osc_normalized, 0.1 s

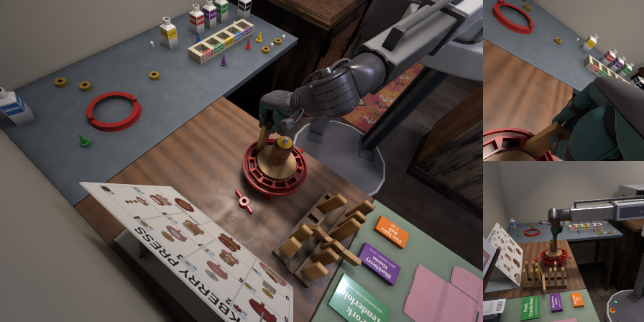R 594 -466 164, 1 -3 -100, -58 -82 2, 10, tips 15 34 122, 23 59 122, 6 60 123, -8 28 71, -16 30 62. Base. Camera 1023 -443 641, -53 -9 -85, -33 94 10

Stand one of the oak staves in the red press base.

[0.000, 0.000, 0.000, 0.000, 0.000, 0.000, 0.77, 0.000, 0.000, 0.000, 0.000, 0.000, 0.000, 0.001, 0.009, -0.004, 0.000, 0.000, 0.000, 0.000, 0.000, 0.000, 0.000, 0.000, 0.000]
